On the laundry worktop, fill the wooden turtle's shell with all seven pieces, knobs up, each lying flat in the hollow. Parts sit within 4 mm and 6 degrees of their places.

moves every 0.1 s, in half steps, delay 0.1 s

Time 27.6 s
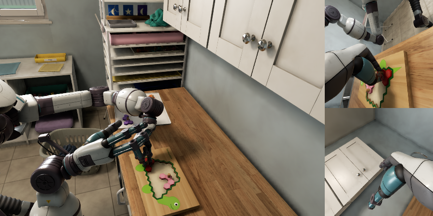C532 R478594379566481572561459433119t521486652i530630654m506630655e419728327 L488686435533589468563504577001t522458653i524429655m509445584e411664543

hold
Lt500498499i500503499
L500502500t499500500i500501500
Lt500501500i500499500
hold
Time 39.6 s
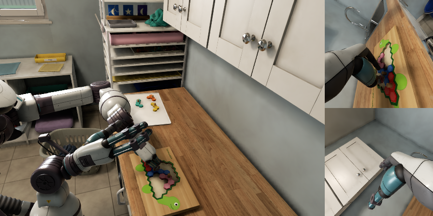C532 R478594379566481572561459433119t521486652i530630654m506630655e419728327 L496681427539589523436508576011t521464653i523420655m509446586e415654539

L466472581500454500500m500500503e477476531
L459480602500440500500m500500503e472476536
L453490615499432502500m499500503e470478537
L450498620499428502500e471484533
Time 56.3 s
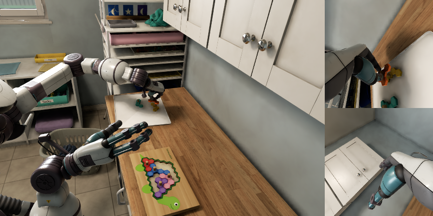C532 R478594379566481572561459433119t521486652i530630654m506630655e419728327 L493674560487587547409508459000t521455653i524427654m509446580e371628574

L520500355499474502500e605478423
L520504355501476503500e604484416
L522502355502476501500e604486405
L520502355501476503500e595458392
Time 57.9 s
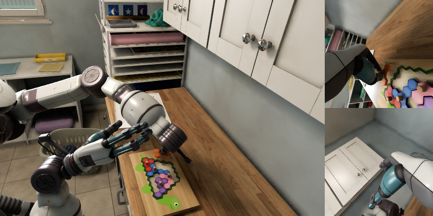C532 R478594379566481572561459433119t521486652i530630654m506630655e419728327 L507676443458587527457507410000t521455653i524428654m509445579e430609475

L505522480500496500500
L503522495
L500516500
L499512502
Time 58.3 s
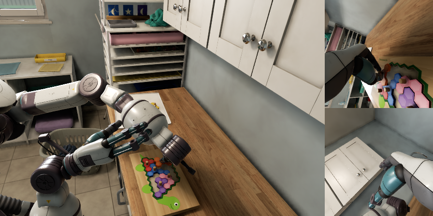C532 R478594379566481572561459433119t521486652i530630654m506630655e419728327 L508680436457587526460508409000t521455653i524428654m509445579e431612466

hold
L500502500
hold
hold
L499500502
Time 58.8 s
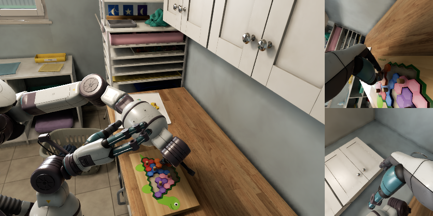C532 R478594379566481572561459433119t521486652i530630654m506630655e419728327 L508682436458587526460508409000t521455653i524428654m509445579e431613467

L498502504499498497500
L500502504
L500502504
L501504503
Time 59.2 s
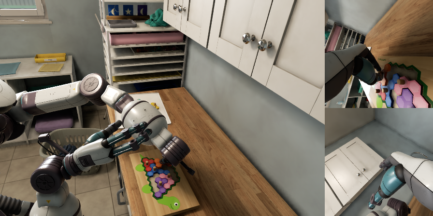C532 R478594379566481572561459433119t521486652i530630654m506630655e419728327 L508682437459587525461508408000t521455653i524428654m509445579e431613468

L500508500
L500510500
L500510500
L500510500501498498500
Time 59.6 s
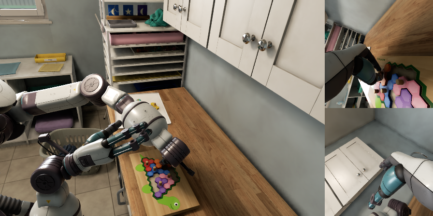C532 R478594379566481572561459433119t521486652i530630654m506630655e419728327 L508684437458587525461508408000t521455653i524427654m509445579e431614468

L500508500501496498500
L499504502
hold
L500500500
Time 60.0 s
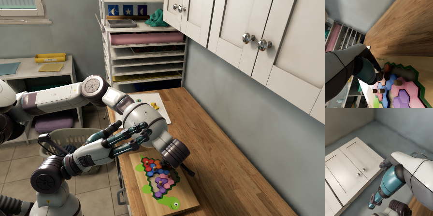C532 R478594379566481572561459433119t521486652i530630654m506630655e419728327 L508685438459588525462509408000t521455653i524427654m509445579e432615468

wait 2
L500502500t501496499i501504499
Lt500499500i500501500
Lt500501500i500499500
hold
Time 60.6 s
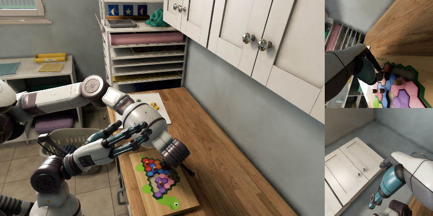C532 R478594379566481572561459433119t521486652i530630654m506630655e419728327 L508685437459588525462509408000t521456653i524427655m509445579e432615468

L500498500t500501500i500499500
L500496500t500501500i500499500
L500490500t500505500i499495500
L500486500t500504500i499496500
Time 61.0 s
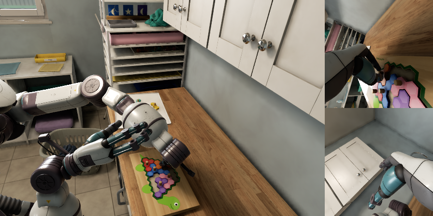C532 R478594379566481572561459433119t521486652i530630654m506630655e419728327 L508685437459588525462509408002t521457653i524425655m509445579e432615468

L498478504498498499500t500504500m500501503
L496472514m500500505
L490468535496494494500t501502500i500499500m500503507
L481470560496490489500m500501508e482458571
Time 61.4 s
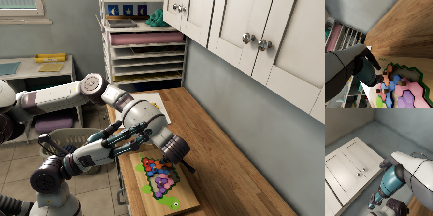C532 R478594379566481572561459433119t521486652i530630654m506630655e419728327 L507681438459588524463508407008t521462653i523421655m509445581e431612470

L471474590494486484500m500500506e470448605
L463480611491482481500m500499505e463454631
L458488626491480478500e454462644
L457494633491478478500m500500503e446470643
